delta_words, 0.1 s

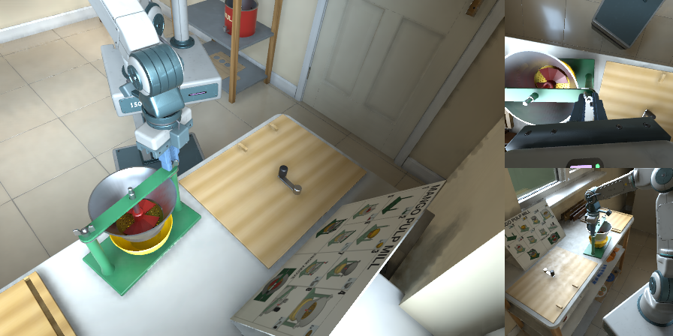R -126 533 455, 0 100 0, 50 0 87, 13. Base. Camera 724, 7 76 64, 100 -9 0

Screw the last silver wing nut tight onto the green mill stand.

R down 1 tipaway 0 open 31 B500500500
